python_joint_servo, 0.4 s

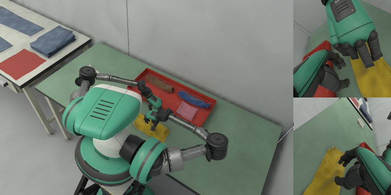R joints 103 46 -112 126 79 -35 -7, 369 -5 98, 14 0 -99, 6 100 1, 34, tips 15 22 125, 24 71 125, 6 72 125, -10 40 66, -22 39 59. L joints 92 43 -99 104 102 -44 -30, 456 25 96, 1 -1 -100, -13 99 -2, 34, tips 15 -22 125, 24 -71 126, 6 -72 125, -10 -40 66, -22 -39 60. Torso joints 257. Base. Camera -324 -413 1274, 55 36 -76, 57 -82 3
right.servo_j([1.798, 0.804, -1.958, 2.196, 1.381, -0.615, -0.118])
right.gripper.move(0.034)
right.move_thumb(0.015, 0.022, 0.125)
right.move_index(0.024, 0.071, 0.125)
right.move_middle(0.006, 0.072, 0.125)
right.move_ring(-0.010, 0.040, 0.066)
right.move_little(-0.022, 0.039, 0.059)
left.servo_j([1.613, 0.757, -1.733, 1.811, 1.783, -0.775, -0.528])
left.gripper.move(0.034)
left.move_thumb(0.015, -0.022, 0.125)
left.move_index(0.024, -0.071, 0.126)
left.move_middle(0.006, -0.072, 0.125)
left.move_ring(-0.010, -0.040, 0.066)
left.move_little(-0.022, -0.039, 0.060)
torso.move(0.257)
base.move(0.000, 0.000, 0.000)

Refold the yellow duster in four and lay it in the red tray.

right.servo_j([1.776, 0.748, -1.947, 2.154, 1.436, -0.600, -0.229])
right.move_thumb(0.015, 0.023, 0.125)
right.move_little(-0.021, 0.039, 0.059)
left.servo_j([1.589, 0.700, -1.714, 1.761, 1.809, -0.804, -0.632])
left.gripper.move(0.035)
left.move_thumb(0.015, -0.021, 0.125)
left.move_little(-0.021, -0.039, 0.059)
